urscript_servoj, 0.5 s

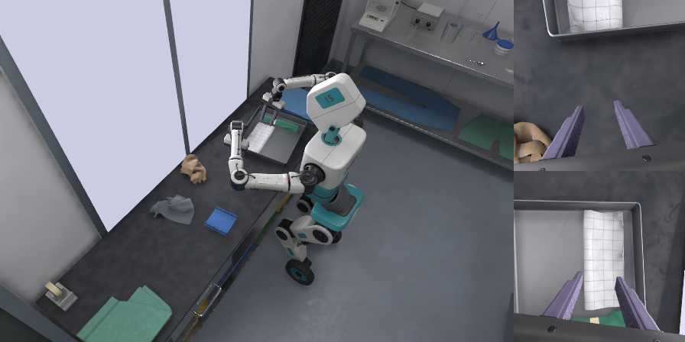R joints 106 38 -98 91 105 -78 -40, 523 -138 142, 10 20 -97, 99 2 11, 58. L joints 87 38 -79 92 88 -99 -21, 500 189 99, 1 0 -100, -97 -26 -1, 54. Torso joints 252. Base. Camera -290 1231 1639, 33 -53 -78, -81 -58 6
servoj([1.8442, 0.6621, -1.7137, 1.5882, 1.8316, -1.3686, -0.6921]) # right
rq_move(140) # right
servoj([1.5267, 0.6641, -1.3783, 1.6062, 1.5352, -1.7276, -0.3729]) # left
rq_move(148) # left
set_torso([0.252])
set_base([0.000, 0.000, 0.0000])

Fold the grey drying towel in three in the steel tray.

servoj([1.8301, 0.7647, -1.6417, 1.7199, 1.8818, -1.2608, -0.5562]) # right
rq_move(160) # right
servoj([1.4933, 0.9516, -1.3296, 1.6235, 1.5321, -1.7424, -0.5964]) # left
rq_move(164) # left
